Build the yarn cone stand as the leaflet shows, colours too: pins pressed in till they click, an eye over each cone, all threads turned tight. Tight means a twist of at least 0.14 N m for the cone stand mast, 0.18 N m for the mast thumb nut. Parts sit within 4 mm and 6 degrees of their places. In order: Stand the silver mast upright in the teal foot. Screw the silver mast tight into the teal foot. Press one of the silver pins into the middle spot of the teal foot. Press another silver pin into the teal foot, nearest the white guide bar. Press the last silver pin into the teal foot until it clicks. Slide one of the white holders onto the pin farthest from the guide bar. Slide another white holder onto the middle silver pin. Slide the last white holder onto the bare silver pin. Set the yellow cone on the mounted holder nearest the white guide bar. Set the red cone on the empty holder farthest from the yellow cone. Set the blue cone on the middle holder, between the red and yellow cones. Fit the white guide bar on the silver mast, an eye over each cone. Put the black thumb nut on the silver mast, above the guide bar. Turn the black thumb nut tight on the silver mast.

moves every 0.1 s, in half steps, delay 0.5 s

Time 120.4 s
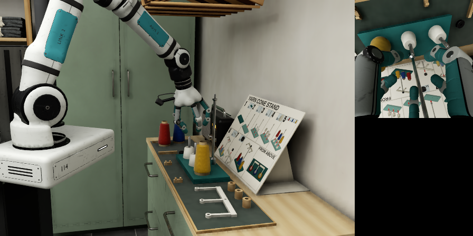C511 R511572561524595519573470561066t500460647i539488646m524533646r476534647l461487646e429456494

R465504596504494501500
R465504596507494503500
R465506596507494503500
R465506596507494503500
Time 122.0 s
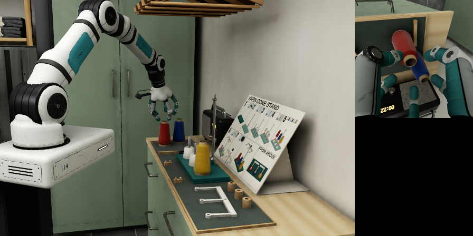C511 R482578641516593533566465567066t500460647i539488646m524533646r476534647l461487646e433479534

R501498496
hold
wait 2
R500516498500498500500
R500538498
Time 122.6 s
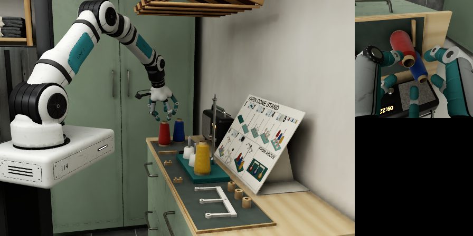C511 R482578641516593534566465566066t500460647i539488646m524533646r476534647l461487646e433479534

R500552498
R500554498t500502500i499500500m499499500r501498500l501500500
R498546498t500506500i496501500m497496500r503495500l504502500
R498532498t500509500i492502500m495493500r505492500l508503500
R499518496t500510500i490503500m494491500r506491500l510503500
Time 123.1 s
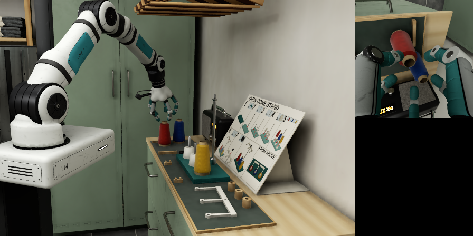C511 R482579641516593534566465567066t500460647i539488646m524533646r476534647l461487646e433480534

Rt500505500i489504500m493491500r506491500l511503500
Rt500499500i496502500m497496500r503495500l505501500
Ri495502500m500500499r500500499l505502500
Rt500507497i494502497m495492496r506493496l507503497
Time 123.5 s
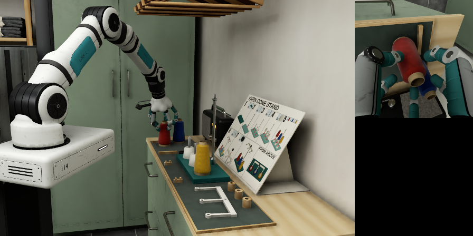C511 R482590641515593534565465567062t500462647i538488646m523532646r477532647l462488646e435484538

Rt500518493i480507490m486481489r514481489l521507490
Rt500526487i468510479m479471479r521471479l532511479
Rt500527485i465511476m476469475r523469475l535512475
R500494500t500526486i467511478m477471477r522471477l533511477
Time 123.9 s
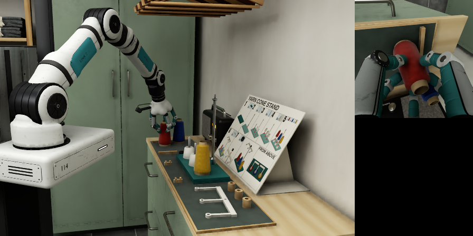C511 R482593641515593534565465567046t500468647i528491647m518525648r482524648l472490647e435485538

R500478498500502500500t500525487m478472479r522472478l532511479
R501460492
R511446470500506500500i468510479
R524440443498510502500
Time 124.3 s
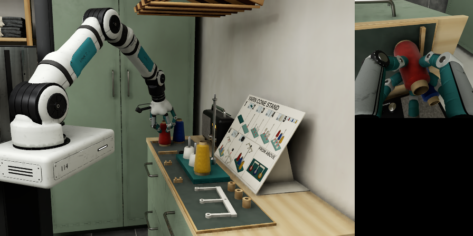C511 R482593641515593534565465567042t500471646i526492646m518523646r483522646l474491646e435485538

R533440425498514502500
R536448418496514503500t500524487r522473479l531511479
R537454416496514503500
R539454413496514501500
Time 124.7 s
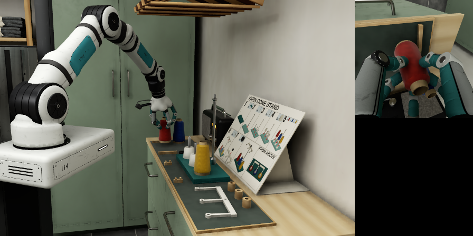C511 R483588639516593533566465566041t500471646i526492646m518523646r483522646l474491646e435483537

R539454413496514501500
R537456414498514502500
R539460412498514502500
R539464412496512501500
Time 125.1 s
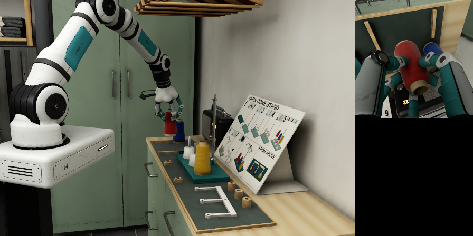C511 R490576623517594530573467560041t500471646i526492646m518523646r483522646l474491646e434473526

R539476412496512501500
R535490416496512501500
R529504436498510500500
R519512458498508500500
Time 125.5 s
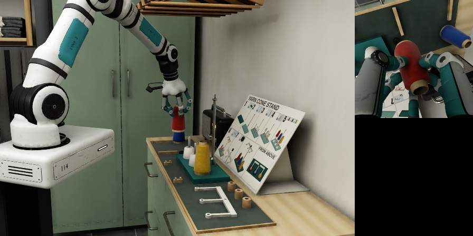C511 R499566604519594527580469552041t500471646i526492646m518523646r483522646l474491646e433465513

R508510478
hold
Ri468509480r523473479l531511480
hold
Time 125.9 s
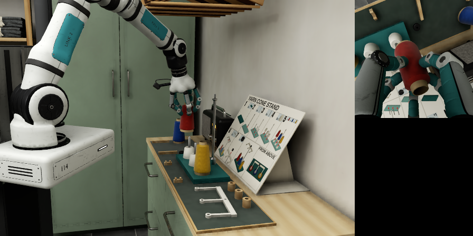C511 R508563586521595524584470545041t500471646i526492646m518523646r483522646l474491646e432460504

R498498498
hold
hold
R496498499
hold
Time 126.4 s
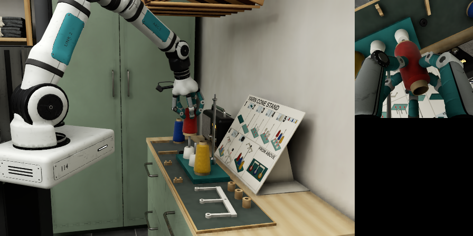C511 R510565582521595522585471543041t500471646i526492646m518523646r483522646l474491646e432460502

hold
hold
R498508502500500498500m477473479r523474479
R499518504
R498524502
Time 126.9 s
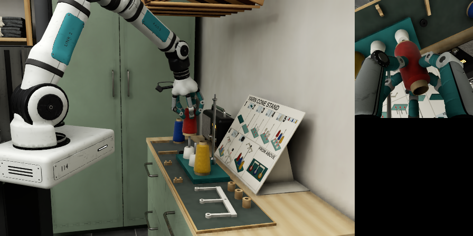C511 R509565582521595522585471543041t500471646i526491646m518523646r483522646l474491646e432460502

R500528500
R498542498
R497558496
R497564496
R497564496
